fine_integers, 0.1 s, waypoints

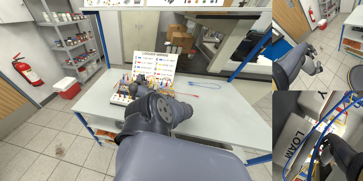R 127 -709 126, -71 -67 -24, 70 -72 -5, 0, tips 16 36 106, 19 56 108, 7 45 63, -11 43 56, -22 42 51. L 499 300 243, -17 -30 -94, -86 51 -1, 14, tips 17 -27 107, 17 -68 108, 6 -43 74, -10 -41 66, -21 -39 60. Base. Head -76 42. Camera 70 -79 573, 18 -72 -67, -97 -24 0
12683,-70871,12600,20093,8652,-16079,0,1633,3578,10636,1859,5596,10774,674,4504,6287,-1051,4256,5606,-2193,4184,5062,49886,29975,24328,14017,-24559,2581,1390,1741,-2665,10660,1736,-6767,10795,621,-4343,7399,-1013,-4055,6609,-2146,-3893,5960,0,0,0,-13306,7342

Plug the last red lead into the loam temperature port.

12484,-70729,11645,20165,8659,-15990,2,2112,5271,9759,2213,3986,9670,676,4506,6279,-1073,4279,5584,-2151,4183,5054,49935,29752,24345,14070,-24631,2572,1394,1753,-2653,10684,1736,-6771,10790,620,-4344,7410,-1014,-4053,6613,-2061,-3897,5964,-3,0,0,-13282,7342
